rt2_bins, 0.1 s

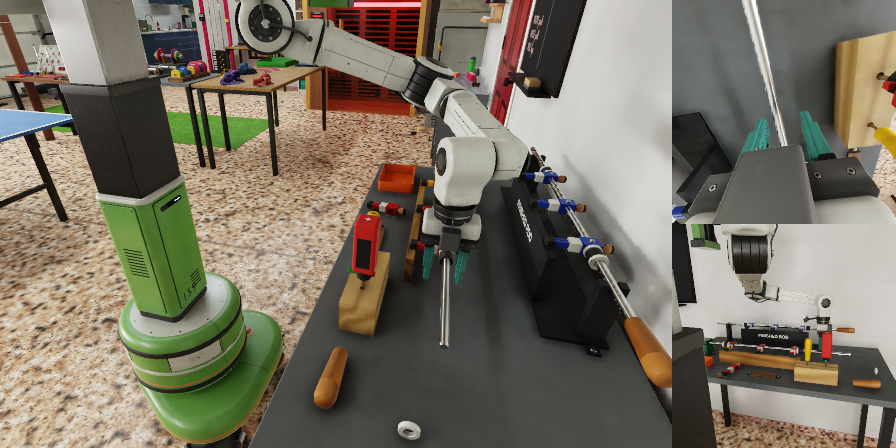R 743 -189 935, 0 0 -100, -100 0 0, 47. Base. Camera 693 -782 1366, -23 83 -50, 96 26 0

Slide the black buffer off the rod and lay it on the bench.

0 130 145 128 128 128 128 128 128 128 128
